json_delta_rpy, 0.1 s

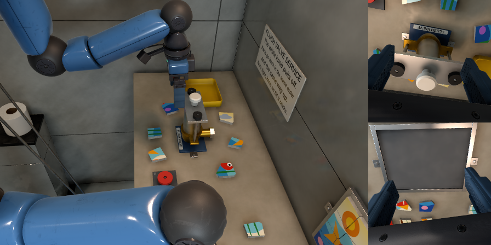R 328 -324 198, 0 0 -100, 0 100 0, 94. L 454 158 206, 5 -1 -100, 16 99 0, 94. Base. Camera 253 -473 722, 25 68 -69, 96 -29 6

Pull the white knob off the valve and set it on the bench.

{"left": {"position": {"x": 3.3, "y": 0.1, "z": -0.2}}}
